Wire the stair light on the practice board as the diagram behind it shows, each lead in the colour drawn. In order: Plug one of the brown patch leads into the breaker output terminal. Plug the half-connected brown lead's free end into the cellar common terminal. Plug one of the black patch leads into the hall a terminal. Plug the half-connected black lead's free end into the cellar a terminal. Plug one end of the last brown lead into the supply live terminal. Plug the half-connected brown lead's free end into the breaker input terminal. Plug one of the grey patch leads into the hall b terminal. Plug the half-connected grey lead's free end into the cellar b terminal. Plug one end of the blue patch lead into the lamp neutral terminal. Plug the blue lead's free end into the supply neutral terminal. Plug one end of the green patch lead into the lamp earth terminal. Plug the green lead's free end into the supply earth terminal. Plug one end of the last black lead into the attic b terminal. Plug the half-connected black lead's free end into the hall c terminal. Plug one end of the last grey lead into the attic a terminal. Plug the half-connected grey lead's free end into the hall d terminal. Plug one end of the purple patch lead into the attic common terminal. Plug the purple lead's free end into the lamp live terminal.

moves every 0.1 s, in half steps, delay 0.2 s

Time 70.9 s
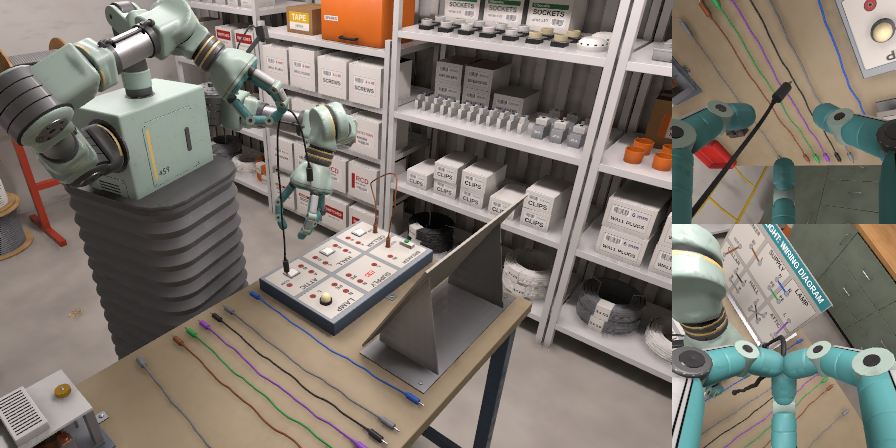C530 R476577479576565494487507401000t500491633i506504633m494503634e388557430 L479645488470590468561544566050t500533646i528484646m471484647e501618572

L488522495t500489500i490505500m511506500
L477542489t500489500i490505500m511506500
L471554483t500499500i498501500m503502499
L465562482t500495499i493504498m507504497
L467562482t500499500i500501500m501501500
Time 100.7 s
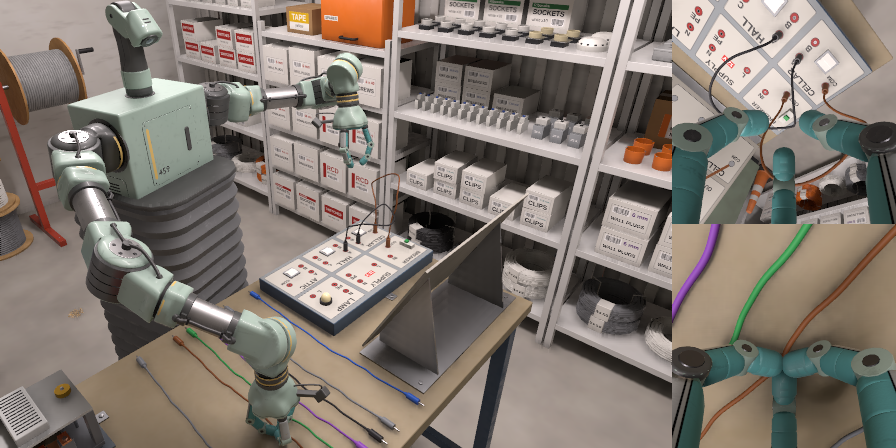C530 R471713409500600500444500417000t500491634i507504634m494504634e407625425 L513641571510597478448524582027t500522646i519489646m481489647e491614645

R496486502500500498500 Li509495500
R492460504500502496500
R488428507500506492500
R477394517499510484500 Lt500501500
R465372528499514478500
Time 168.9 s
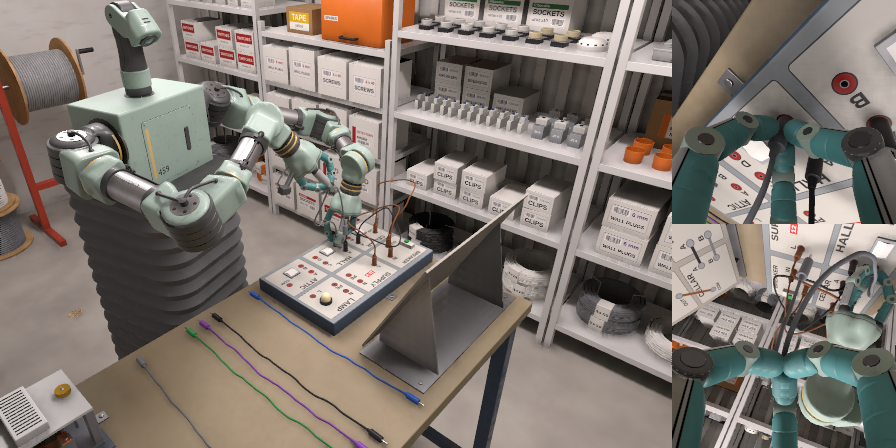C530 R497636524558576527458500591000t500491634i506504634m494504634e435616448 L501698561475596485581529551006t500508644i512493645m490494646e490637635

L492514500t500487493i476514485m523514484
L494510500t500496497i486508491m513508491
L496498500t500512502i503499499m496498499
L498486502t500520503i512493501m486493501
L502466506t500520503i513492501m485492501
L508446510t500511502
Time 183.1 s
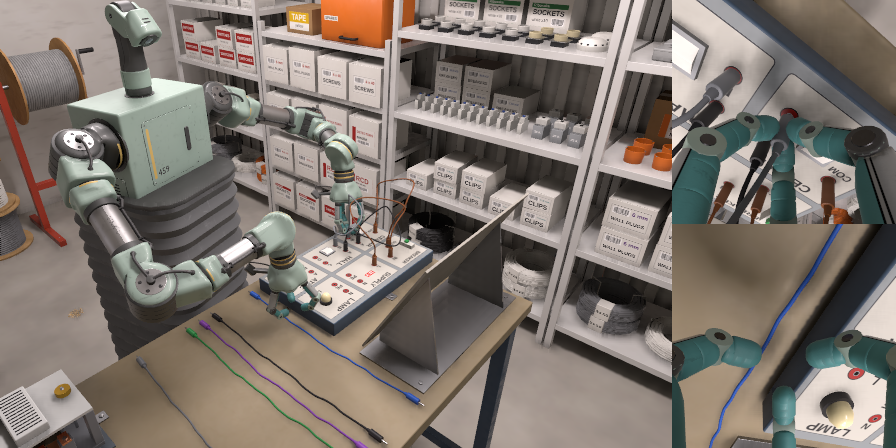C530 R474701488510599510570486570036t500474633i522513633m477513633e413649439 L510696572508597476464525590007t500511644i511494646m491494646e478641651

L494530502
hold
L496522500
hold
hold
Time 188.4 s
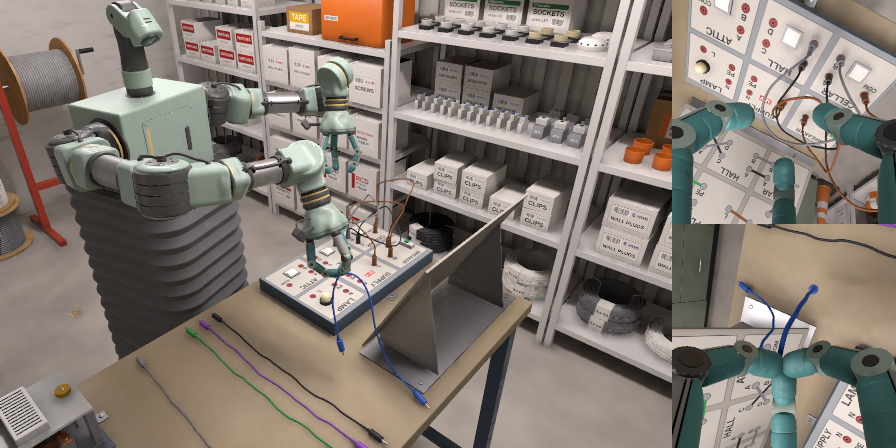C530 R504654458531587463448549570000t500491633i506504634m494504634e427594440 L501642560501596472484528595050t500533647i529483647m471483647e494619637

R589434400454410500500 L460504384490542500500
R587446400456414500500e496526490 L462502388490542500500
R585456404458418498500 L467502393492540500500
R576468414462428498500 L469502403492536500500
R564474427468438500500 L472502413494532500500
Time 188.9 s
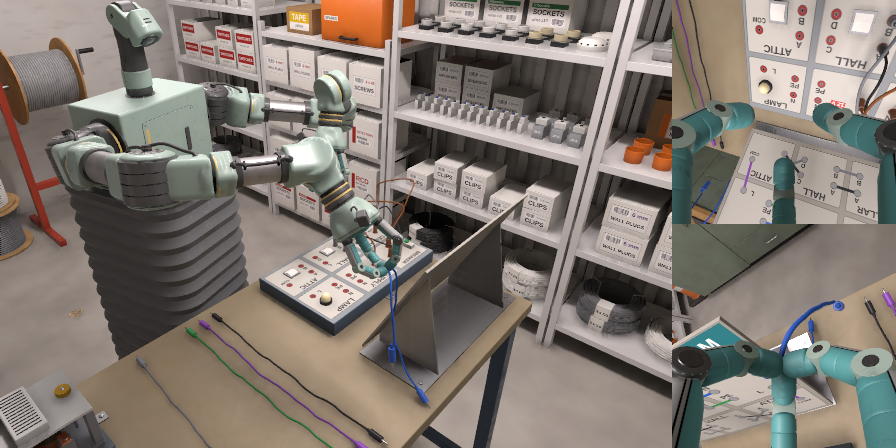C530 R525637436556575465420560501000t500491633i506504634m494504634e423590437 L493643533490594467516534593050t500533647i529483647m471483647e502622613

R555478439474448499500 L472502423494528500500
R544476452480458499500 L472500417492530500500
R530470466484470499500 L467502403492534500500
R515462483490482498500 L465502392492538500500
R504456494 L465502390492540500500
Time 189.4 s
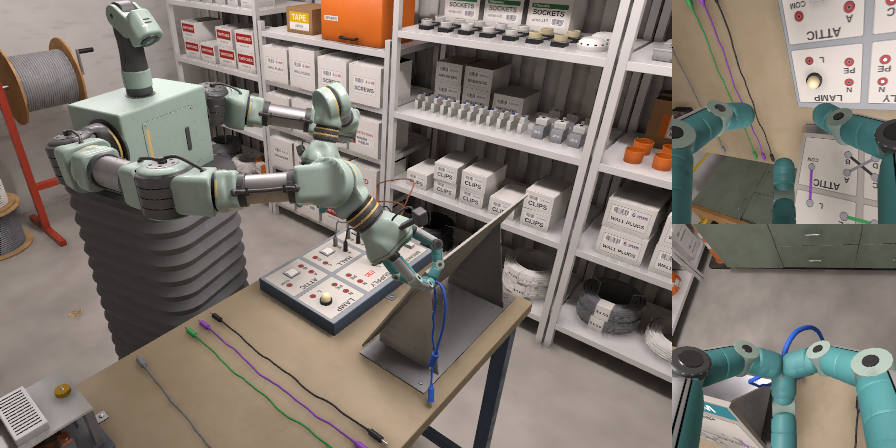C530 R541631419570568479432555451000t500491633i506504634m494504634e429596442 L487644513481592466539539584050t500533647i529483647m471483647e503623594

R494444500 L469502405492534500500
R490430506498498498500 L477500431494524500500
R485408513 L484500461496514500500
R477392523496496500500
R468380532494494500500
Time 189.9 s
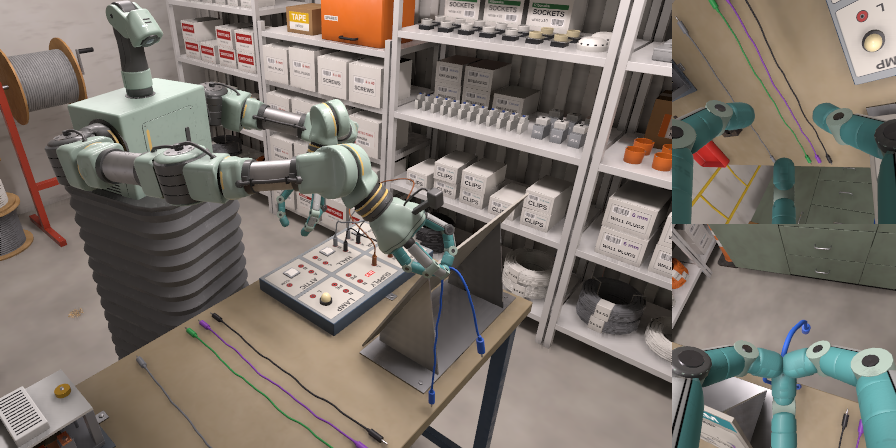C530 R544621415572567481436553444000t500491633i506504634m494504634e435592450 L480645490471590468559543568050t500533647i529483647m471483647e500621573

R456378540490490500500 L498496504
R444382547490488500500
R433388555488484503500
R425408564486482503500
R418436574482480503500
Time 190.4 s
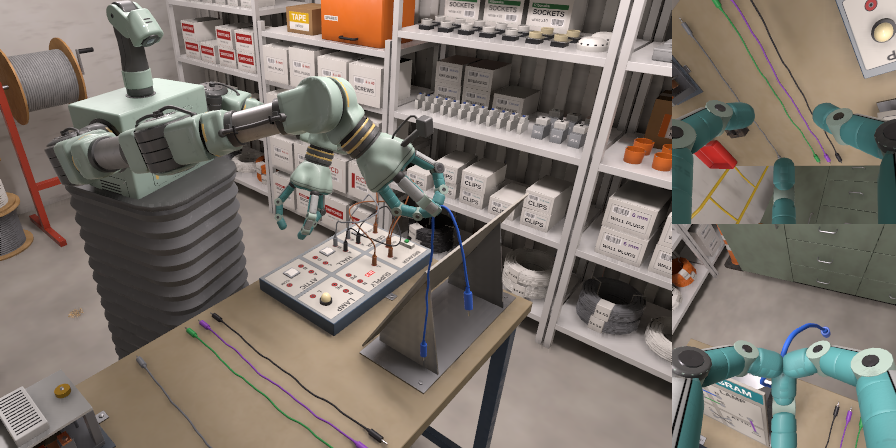C530 R538595422573566482440549437000t500491633i506504634m494504634e428577448 L479645488470590468561544566050t500533647i529483647m471483647e500621571

R410466582480476503500
R400486593478474503500
R393496599476470503500
R385498608476468503500
R383498610476468503500
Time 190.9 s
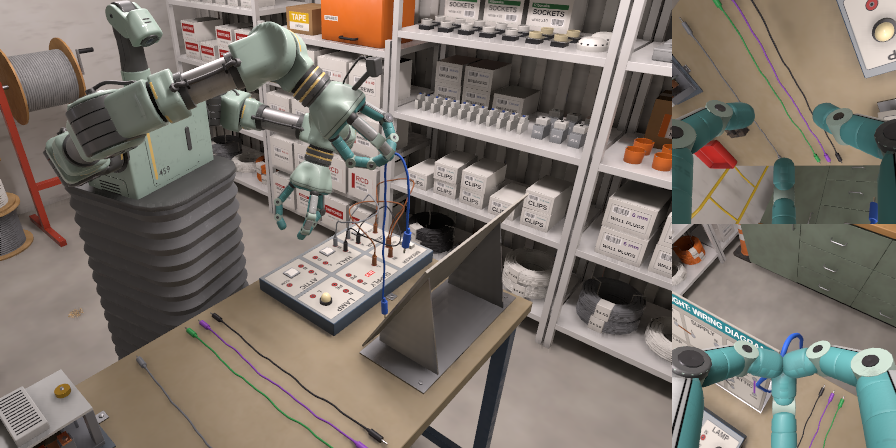C530 R520582438574565485450538422000t500491633i506504634m494504634e409565436 L479645488470590468561544566050t500533647i529483647m471483647e500621571

R387498606476470503500
R397498597476472503500
R408498589480474505500
R422498578482478505500
R431498567486482503500
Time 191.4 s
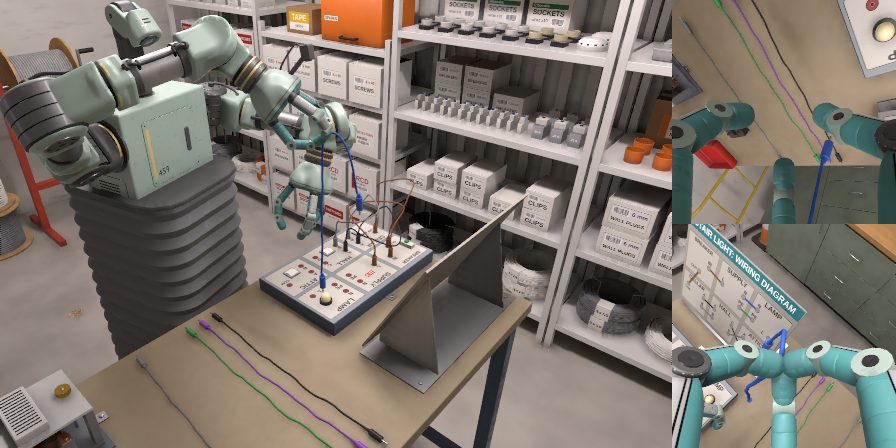C530 R494582461576564489470521407000t500491633i506504634m494504634e392560430 L479645488470590468561544566050t500533647i529483647m471483647e500621571

R443500555488484503500
R452498544490488502500
R464498534492490502500
R475496525
R485498517498496502500
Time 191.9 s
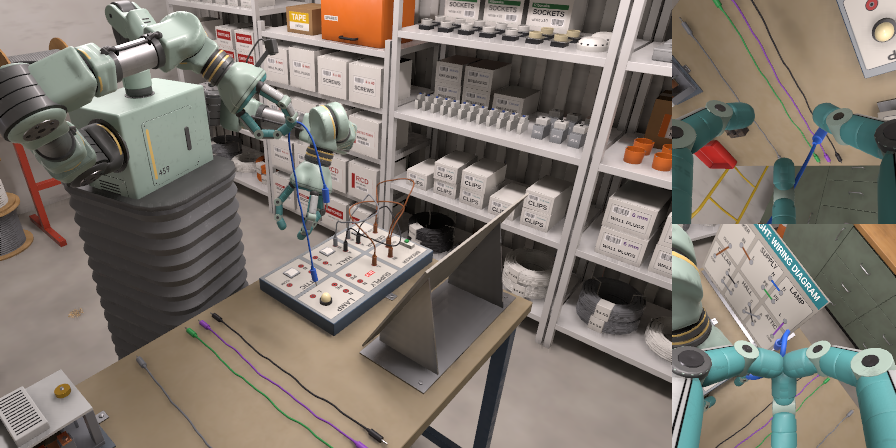C530 R479582475576564493483509402000t500491633i506504634m494504634e386555430 L479645488470590468561544566050t500533647i529483647m471483647e500621570

hold
hold
hold
hold
hold
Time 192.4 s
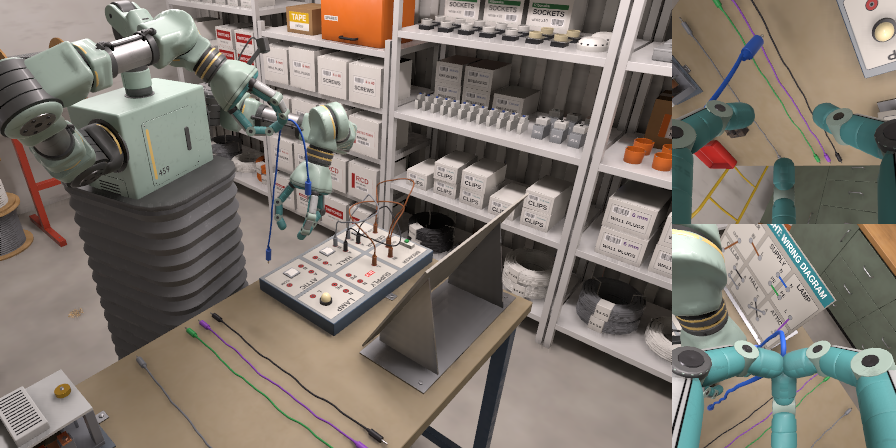C530 R476582479576565494486507401000t500491633i506504634m494504634e385554431 L479645488470590468561544566050t500533647i529483647m471483647e500621570

R498496504
R498496506 L500496506
hold
R498498506
hold
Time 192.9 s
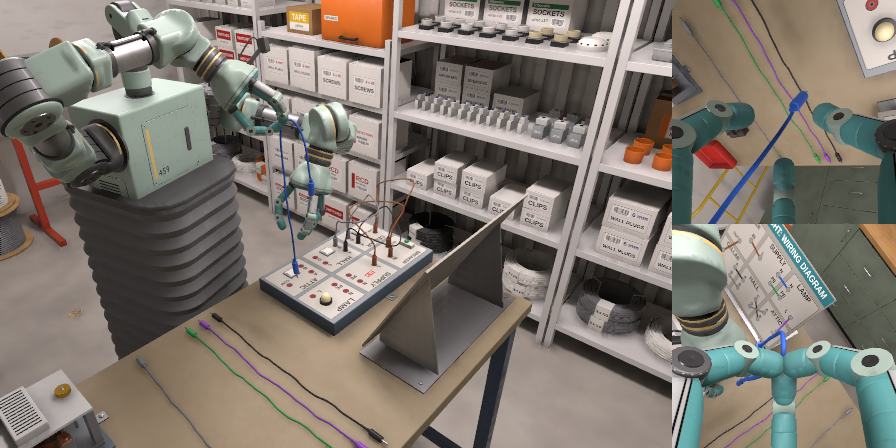C530 R476582479576565494486507401000t500491633i506504634m494504634e385554431 L479645488470590468561544566050t500533647i529483647m471483647e500621571

L498498502
hold
hold
hold
hold
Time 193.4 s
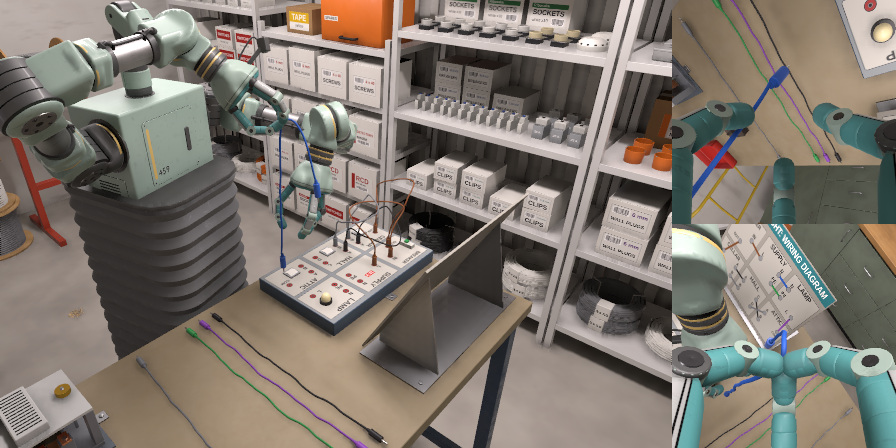C530 R476582479576565494486507401000t500491633i506504634m494504634e385554431 L479645488470590468561544566050t500533647i529483647m471483647e500621571

hold
hold
hold
hold
hold
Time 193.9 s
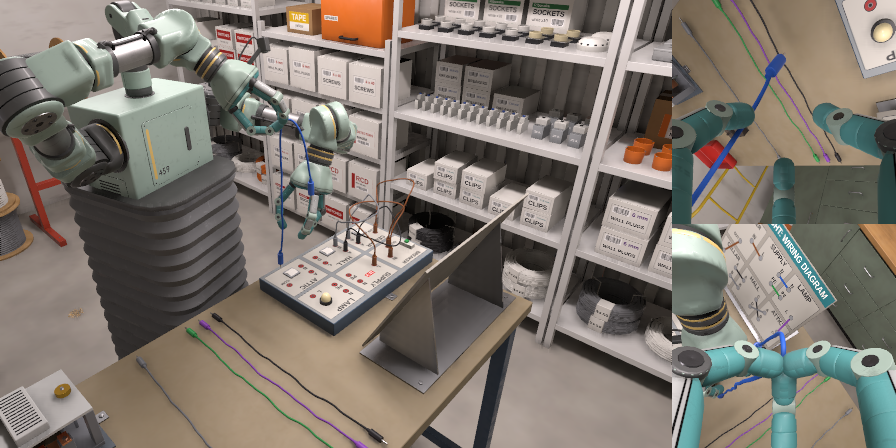C530 R476582479576565494486507401000t500491633i506504634m494504634e385554431 L479645488470590468561544566050t500533647i529483647m471483647e500621571

hold
hold
hold
hold
hold
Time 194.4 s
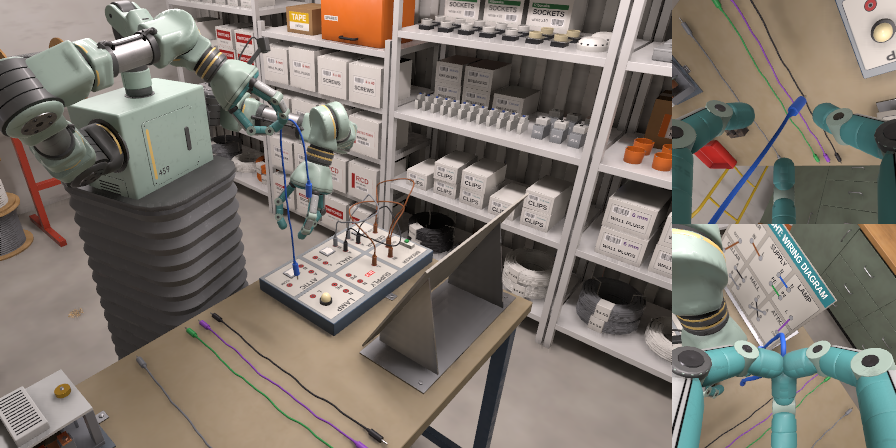C530 R476582479576565494486507401000t500491633i506504634m494504634e385554431 L479645488470590468561544566050t500533647i529483647m471483647e500621571

hold
hold
hold
hold
hold
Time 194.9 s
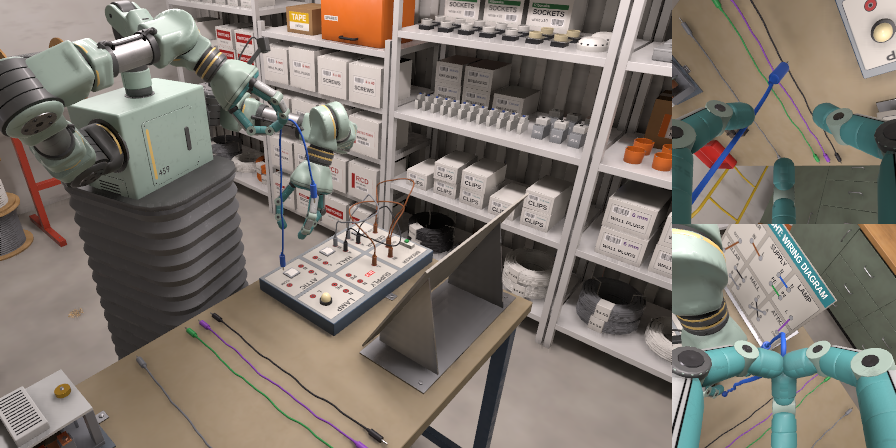C530 R476582479576565494486507401000t500491633i506504634m494504634e385554431 L479645488470590468561544566050t500533647i529483647m471483647e500621571

hold
hold
hold
hold
hold
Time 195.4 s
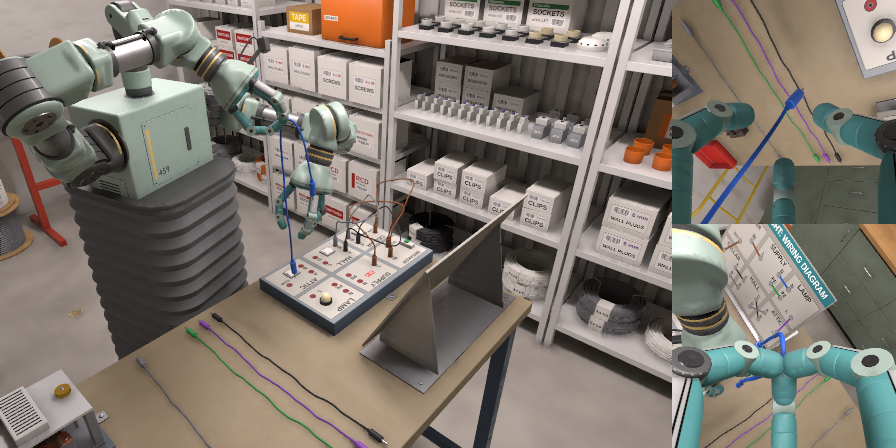C530 R476582479576565494486507401000t500491633i506504634m494504634e385554431 L479645488470590468561544566050t500533647i529483647m471483647e500621571

hold
hold
hold
hold
hold
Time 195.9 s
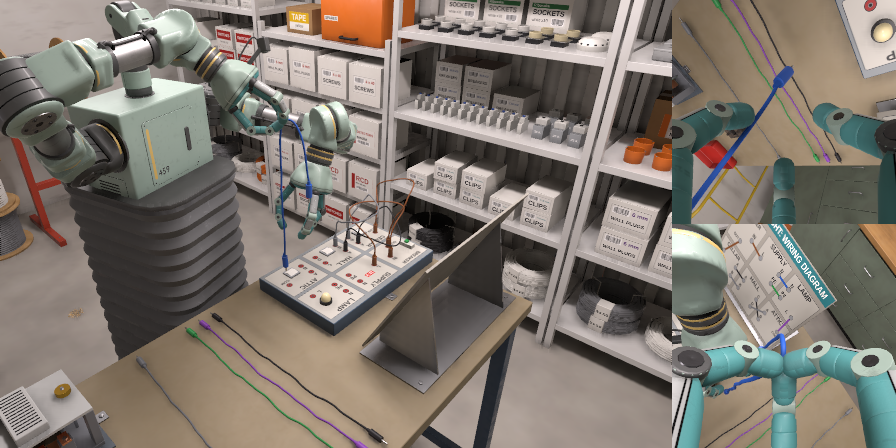C530 R476582479576565494486507401000t500491633i506504634m494504634e385554431 L479645488470590468561544566050t500533647i529483647m471483647e500621571

hold
hold
hold
hold
hold
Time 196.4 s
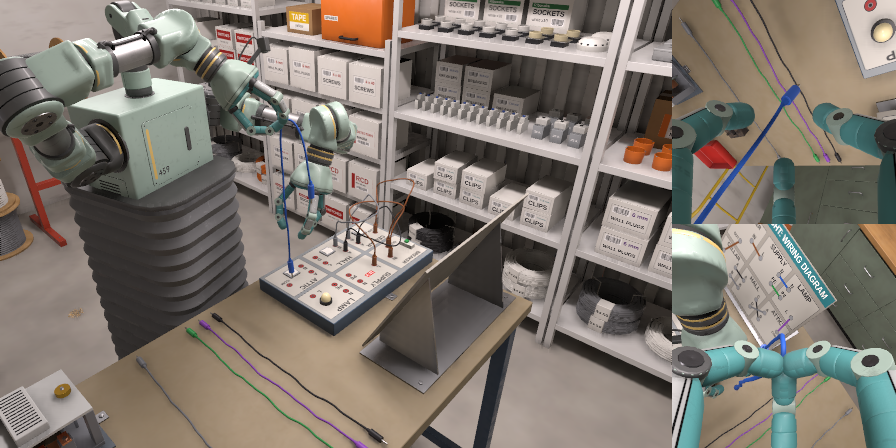C530 R476582479576565494486507401000t500491633i506504634m494504634e385554431 L479645488470590468561544566050t500533647i529483647m471483647e500621571

hold
hold
hold
hold
hold
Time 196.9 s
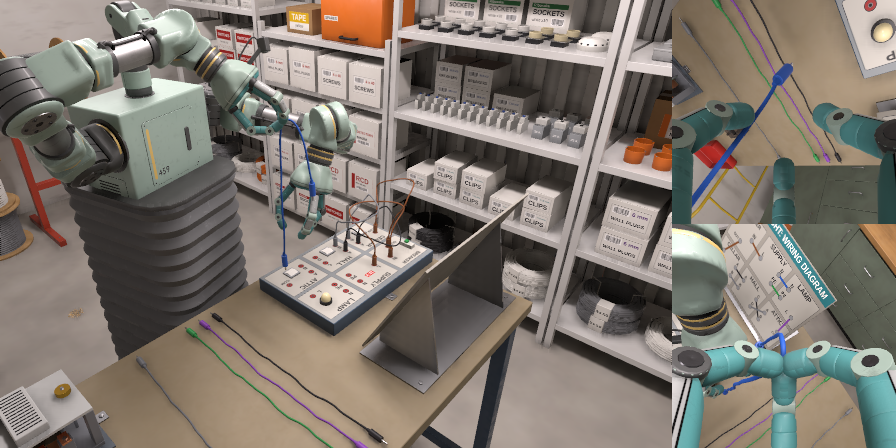C530 R476582479576565494486507401000t500491633i506504634m494504634e385554431 L479645488470590468561544566050t500533647i529483647m471483647e500621571

hold
hold
hold
hold
hold
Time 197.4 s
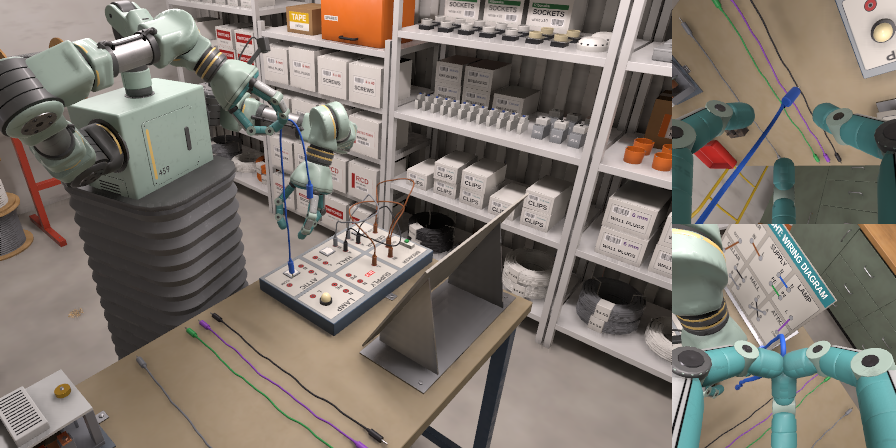C530 R476582479576565494486507401000t500491633i506504634m494504634e385554431 L479645488470590468561544566050t500533647i529483647m471483647e500621571

hold
hold
hold
hold
hold
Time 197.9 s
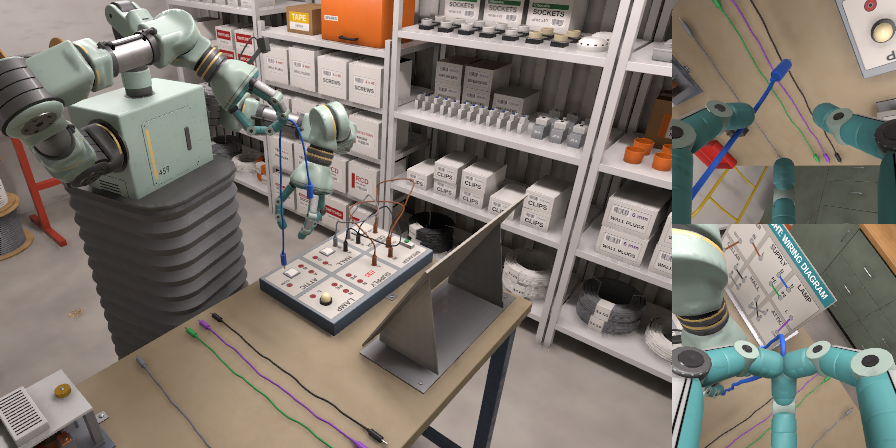C530 R476582479576565494486507401000t500491633i506504634m494504634e385554431 L479645488470590468561544566050t500533647i529483647m471483647e500621571

hold
hold
hold
hold
hold
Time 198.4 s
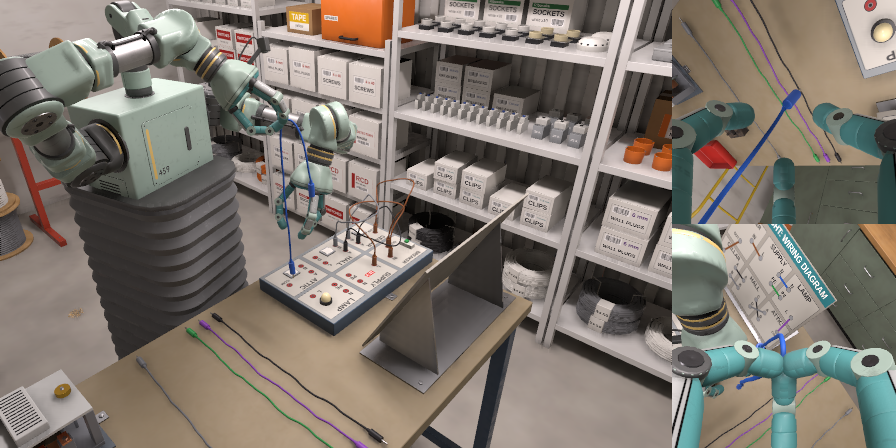C530 R476582479576565494486507401000t500491633i506504634m494504634e385554431 L479645488470590468561544566050t500533647i529483647m471483647e500621571

hold
hold
hold
hold
hold
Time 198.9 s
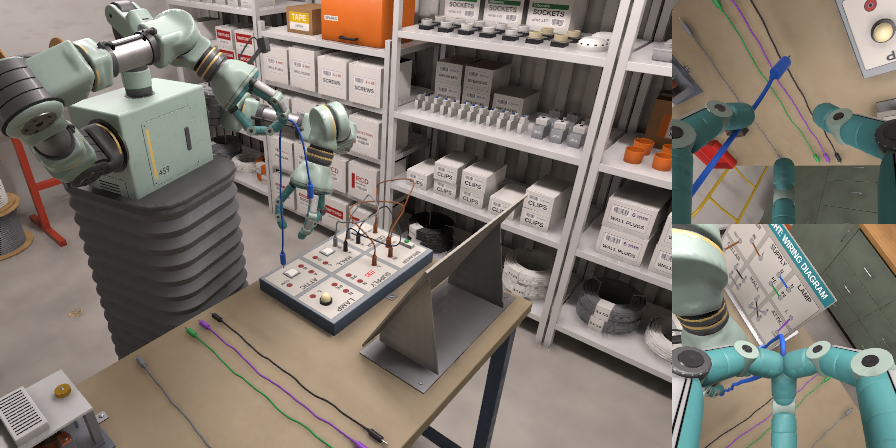C530 R476582479576565494486507401000t500491633i506504634m494504634e385554431 L479645488470590468561544566050t500533647i529483647m471483647e500621571

hold
hold
hold
hold
hold
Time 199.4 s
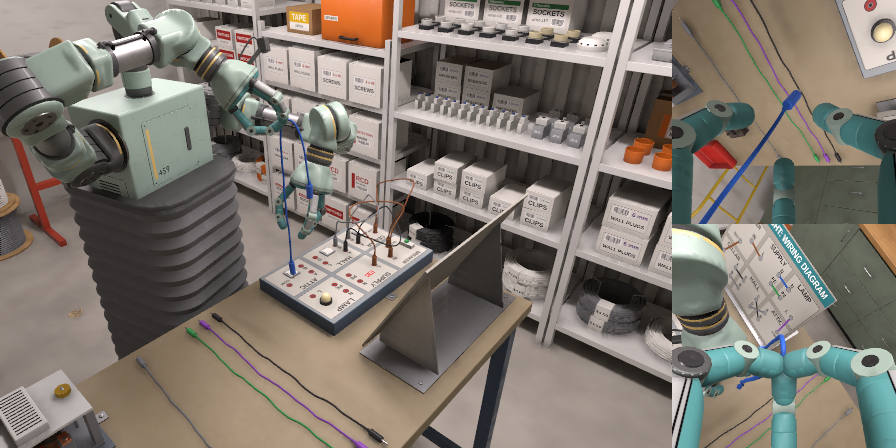C530 R476582479576565494486507401000t500491633i506504634m494504634e385554431 L479645488470590468561544566050t500533647i529483647m471483647e500621571

hold
hold
hold
hold
hold
